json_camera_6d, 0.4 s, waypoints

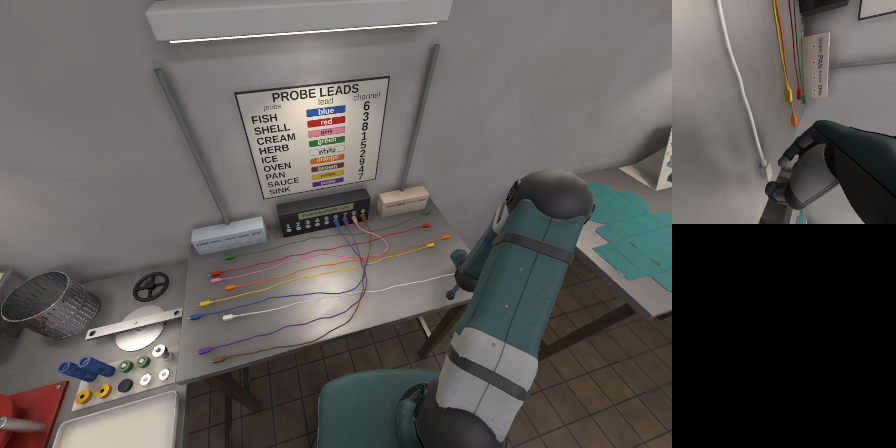R 456 150 913, 66 39 64, -22 -71 67, 13, tips 15 27 124, 16 67 125, 6 43 74. Base. Head 0 48. Camera 1661, 0 -67 -74
{"arm": {"position": [0.456, 0.150, 0.913], "rotation": [-0.715, 0.582, 0.388, -0.220, -0.714, 0.665], "gripper": 0.013, "thumb": [0.015, 0.027, 0.124], "index": [0.016, 0.067, 0.125], "middle": [0.006, 0.043, 0.074]}, "base": [0.000, 0.000, 0.000], "head": [-0.009, 0.839]}

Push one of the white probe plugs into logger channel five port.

{"arm": {"position": [0.455, 0.163, 0.928], "rotation": [-0.715, 0.582, 0.388, -0.221, -0.714, 0.664], "gripper": 0.013, "thumb": [0.016, 0.027, 0.124], "index": [0.016, 0.067, 0.125], "middle": [0.006, 0.043, 0.074]}, "base": [0.000, 0.000, 0.000], "head": [-0.009, 0.837]}
